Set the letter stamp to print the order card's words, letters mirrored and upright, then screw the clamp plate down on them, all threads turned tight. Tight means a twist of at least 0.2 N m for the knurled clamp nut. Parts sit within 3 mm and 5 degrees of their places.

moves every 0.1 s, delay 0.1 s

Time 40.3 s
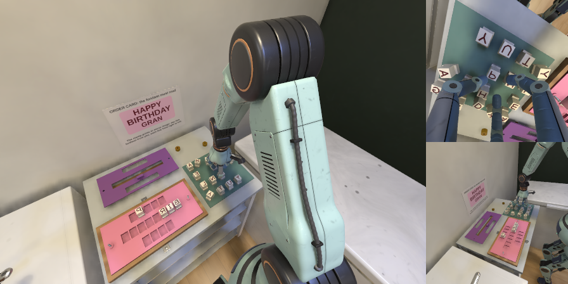C547 R508663361499600500416499446039t500473646i523513646m476513646e521526315

R502508501
hold
hold
hold
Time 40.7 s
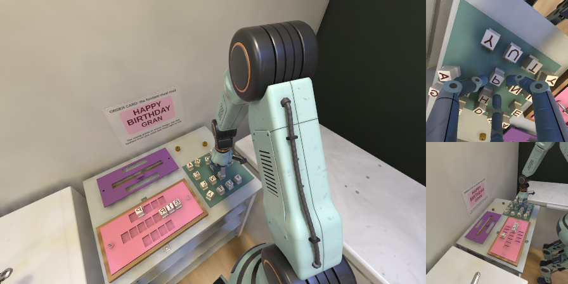C547 R509665362500600499417500444039t500473646i523513646m476513646e521528318

hold
R500507500
R500515499t500504500i496498500m504498500
R500517499
R500513500501500500500t500504500i496498500
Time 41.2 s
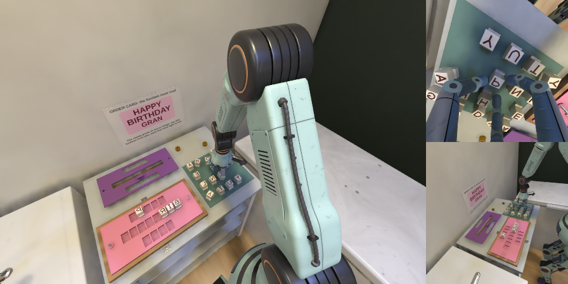C547 R509669361500600499417500444037t500473646i523513646m477513646e520530320

R500507500t500504500i496498500m504498500
R500502500t500501499i498499499m502499499
Rt500505498i494496497m506497497
Rt500507497i490494495m510495495
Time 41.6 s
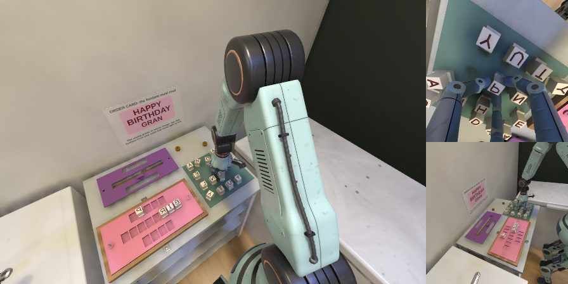C547 R509672361500600500417500444028t500478646i519511646m481511646e519532322

R500499500m510495496
R500491500t500506498i490495496
R500481500
R496471498i490496496
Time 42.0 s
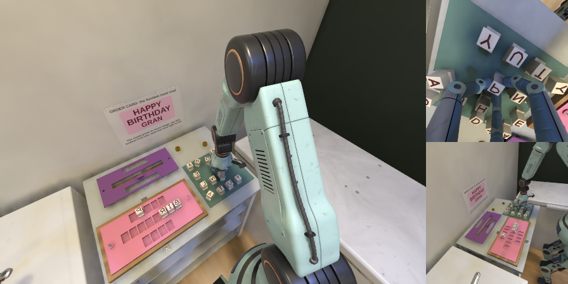C547 R509671361500600500417500444024t500480645i518509645m482510645e520531321

R490465494
R475471486
R460483479
R450493474
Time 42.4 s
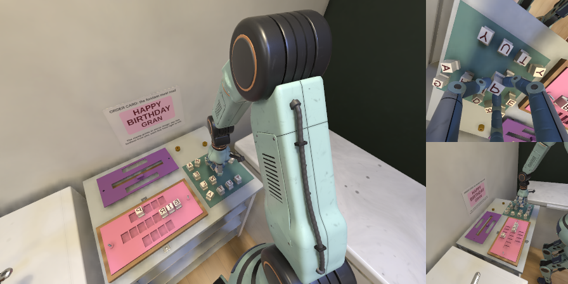C547 R504658359500600501417500444024t500480645i518510646m482510645e520523311

R447498472
R445500472
R444500471
R444500471
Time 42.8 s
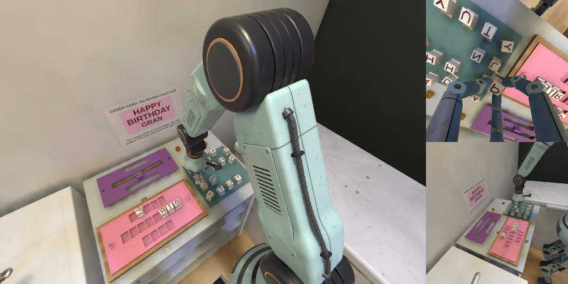C547 R482656347501600501417501444024t500480645i518510646m482510645e511523305

R446501471499499501500
R445501472
R445500472
R447501473500500501500
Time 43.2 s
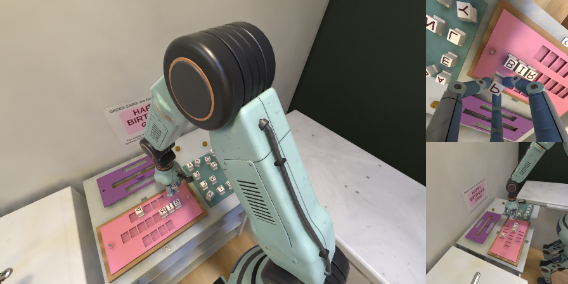C547 R458656334501600500417501444024t500480645i518510646m482510645e500525300

R453504475
R464513481
R478520489
R490520495
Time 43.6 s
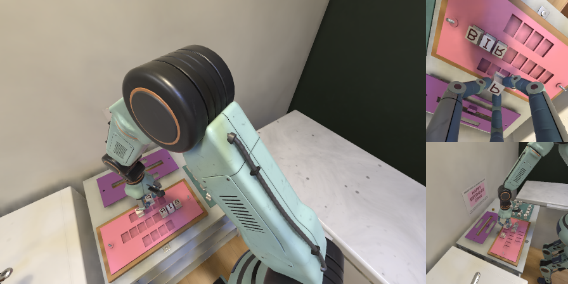C547 R438659324501600501417501444024t500480645i518510646m482510645e489531297

R497515499
R500508500
hold
hold
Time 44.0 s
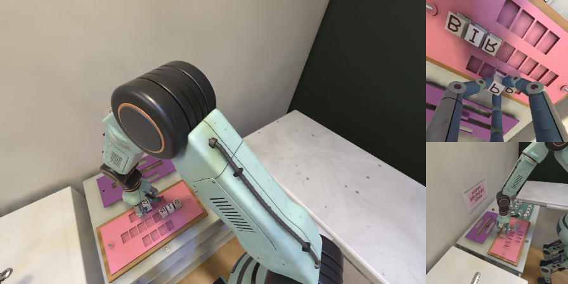C547 R435665322500600500417500444024t500480645i518510646m482510645e485535298

hold
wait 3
R498504499500498499500
R497508498500497498500
R497508498
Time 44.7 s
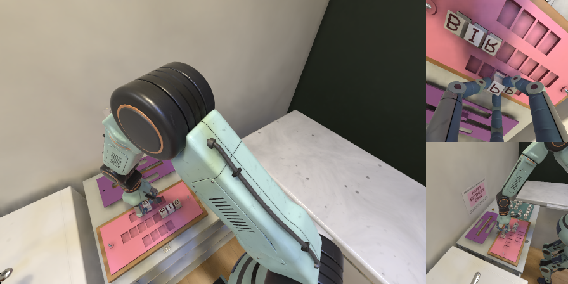C547 R434666322501600500418501442024t500480645i518510646m482510645e484535298

R499506499500499500500
R500506500
R500506500i490497496m510497496
hold
